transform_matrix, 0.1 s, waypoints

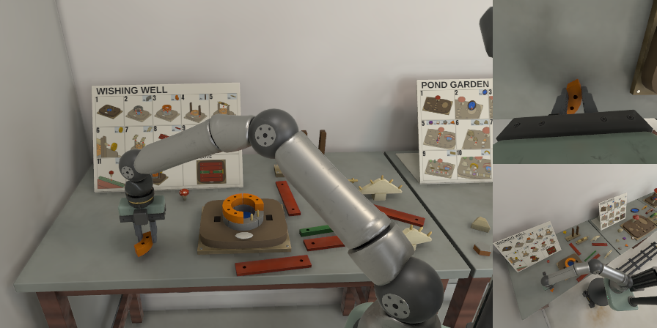R 678 -17 941, 0 0 -100, -84 -54 0, 25. Camera 71 585 1611, 40 -78 -48, -89 -45 -1
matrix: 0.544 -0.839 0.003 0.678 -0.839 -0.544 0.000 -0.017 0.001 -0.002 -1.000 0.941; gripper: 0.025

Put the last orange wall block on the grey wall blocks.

matrix: 0.545 -0.839 -0.003 0.676 -0.839 -0.545 0.003 -0.018 -0.004 0.001 -1.000 0.941; gripper: 0.013
